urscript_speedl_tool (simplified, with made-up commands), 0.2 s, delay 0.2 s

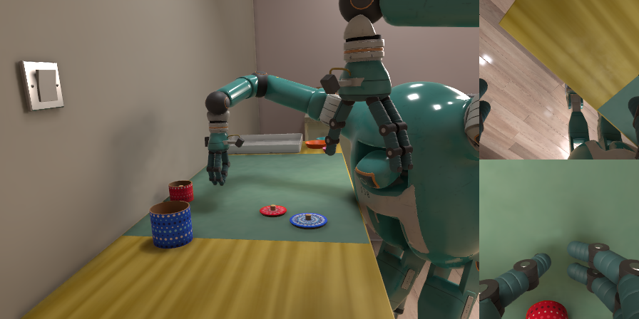R -79 300 1083, -3 100 -7, -38 -8 -92, 15, tips 0 -16 146, 12 16 147, -12 15 147. L 193 132 579, 0 100 0, -47 0 88, 126, tips 0 75 145, 12 -74 147, -12 -74 147. Base. Camera 1268, -1 22 98, 100 6 0

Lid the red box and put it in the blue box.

right: speedl(in_tool([0.219, 0.034, 0.036, 0.04, -0.03, 0.00]), a=5)
right: rq_move(226)
right: set_thumb([0.000, 0.000, 0.000])
right: set_index([0.000, 0.000, 0.000])
right: set_middle([0.000, 0.000, 0.000])
left: speedl(in_tool([0.000, 0.000, 0.000, 0.00, 0.00, 0.00]), a=5)
left: rq_move(0)
left: set_thumb([0.000, 0.000, 0.000])
left: set_index([0.000, 0.000, 0.000])
left: set_middle([0.000, 0.000, 0.000])
set_base([0.000, 0.000, 0.00])
